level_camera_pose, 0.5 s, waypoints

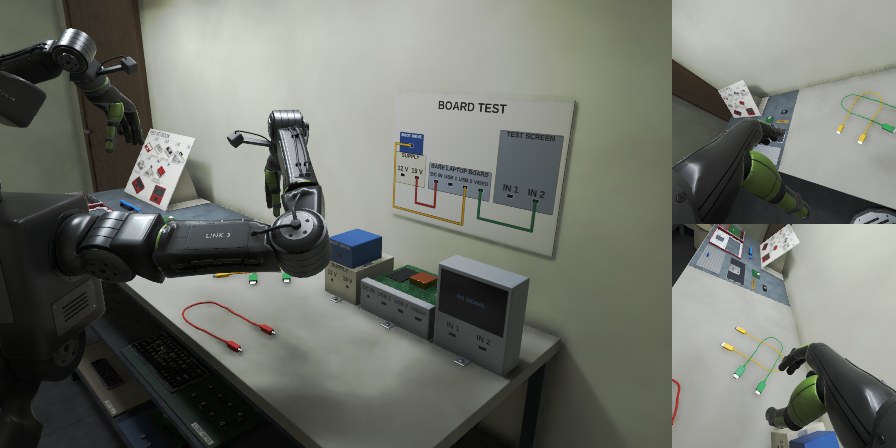R -142 305 1066, -3 100 -1, -22 0 98, 57, tips 15 10 124, 24 81 126, 6 84 125, -10 40 66, -22 39 60. L -480 163 1089, 0 100 0, -14 0 -99, 96, tips 15 12 123, 21 -106 124, 4 -106 125, -13 -107 122, -28 -104 102. Base. Camera 521, 0 31 95, 100 0 0
R464576516497600499478500598057t500500500i500500500m500500500r500500500l500500500 L380541522500600500486500401096t500500500i500500500m500500500r500500500l500500500 B500500500

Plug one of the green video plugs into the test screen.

R467592523495600495428500569036t500510500i500491500m500489500
